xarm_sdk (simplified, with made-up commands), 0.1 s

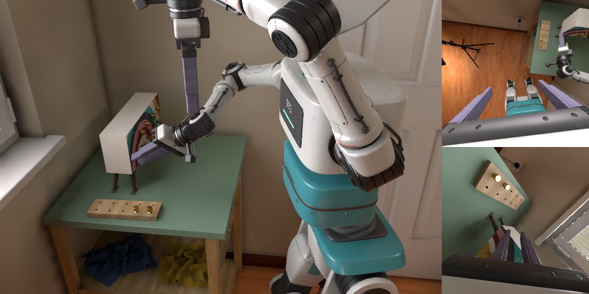R 547 -305 928, 79 -28 -54, 61 39 69, 28. L 372 28 1275, 0 0 -100, 0 -100 0, 128. Base. Camera 386 891 1630, -7 -87 -49, -99 10 -4
right.set_servo_cartesian([546.7, -305.3, 928.1, 128.3, 28.5, 91.1])
right.set_gripper_position(184)
left.set_servo_cartesian([371.9, 28.1, 1274.8, 179.9, 0.0, 0.1])
left.set_gripper_position(850)
base.move(0.0, 0.0, 0.0)

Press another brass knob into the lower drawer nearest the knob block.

right.set_servo_cartesian([553.5, -265.6, 897.7, 147.8, 36.3, 120.2])
left.set_servo_cartesian([371.9, 27.9, 1275.1, 179.9, 0.0, 0.1])
base.move(0.2, -0.1, 0.0)
